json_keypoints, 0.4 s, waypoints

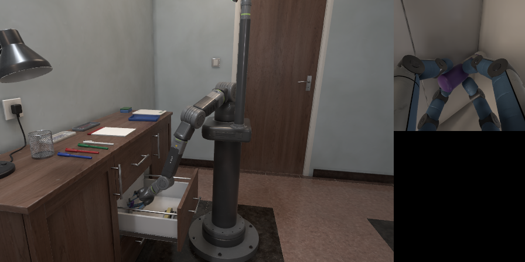R 488 355 413, 77 0 -64, -45 71 -54, 24, tips 0 -23 145, 18 -1 146, 0 17 145, -21 1 146. Camera -62 1479 1164, 17 -95 -26, -98 -18 2
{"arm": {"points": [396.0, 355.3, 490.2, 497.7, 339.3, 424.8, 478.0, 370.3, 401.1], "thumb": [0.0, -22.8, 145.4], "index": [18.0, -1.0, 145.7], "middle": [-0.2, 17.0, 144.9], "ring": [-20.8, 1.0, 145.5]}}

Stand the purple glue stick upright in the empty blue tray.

{"arm": {"points": [368.4, 355.4, 512.5, 467.0, 344.6, 443.4, 454.0, 365.2, 427.6], "thumb": [0.0, -12.5, 141.0], "index": [0.9, 2.2, 136.7], "middle": [0.6, 3.0, 137.8], "ring": [-3.7, -2.5, 137.6]}}
